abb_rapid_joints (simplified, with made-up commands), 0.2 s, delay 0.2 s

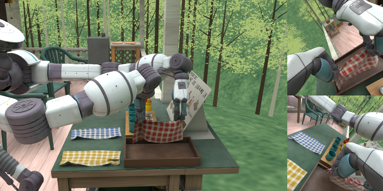R joints 124 20 -76 71 116 -82 -57, 802 70 161, -1 2 -100, -32 95 2, 0, tips 18 46 154, 29 60 154, 6 63 155. L joints 122 25 -65 52 99 -81 -46, 965 131 162, -1 2 -100, -32 95 2, 0, tips 22 -51 153, 32 -60 154, 6 -59 153. Torso joints 288. Base. Camera 1104 -1003 633, -24 92 -31, 97 26 1
T_ROB_R: MoveAbsJ [124.2,20.4,-76.1,71.5,116.5,-81.6,-57.1], v10, fine, tool0;
T_ROB_R: g_MoveTo 0.0;
T_ROB_R: Set_thumb [18.1,45.8,154.0];
T_ROB_R: Set_index [29.1,60.5,154.1];
T_ROB_R: Set_middle [6.2,62.5,154.9];
T_ROB_L: MoveAbsJ [121.6,25.0,-65.1,51.9,98.6,-80.9,-46.3], v10, fine, tool0;
T_ROB_L: g_MoveTo 0.0;
T_ROB_L: Set_thumb [21.8,-50.7,152.6];
T_ROB_L: Set_index [31.7,-60.2,154.2];
T_ROB_L: Set_middle [5.9,-59.0,153.1];
Set_torso [288.4];
Set_base [0.0,0.0,0.0];

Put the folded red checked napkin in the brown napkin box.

T_ROB_R: MoveAbsJ [123.7,20.5,-76.1,71.7,116.1,-81.2,-57.2], v10, fine, tool0;
T_ROB_R: g_MoveTo 0.4;
T_ROB_R: Set_thumb [24.6,79.9,140.2];
T_ROB_R: Set_index [28.0,40.4,145.1];
T_ROB_R: Set_middle [6.9,51.8,149.3];
T_ROB_L: MoveAbsJ [121.2,25.1,-65.0,51.9,98.3,-80.5,-46.6], v10, fine, tool0;
T_ROB_L: Set_thumb [25.4,-76.8,140.9];
T_ROB_L: Set_index [28.0,-41.4,145.3];
T_ROB_L: Set_middle [6.8,-51.1,149.0];
Set_base [0.1,0.0,0.0];
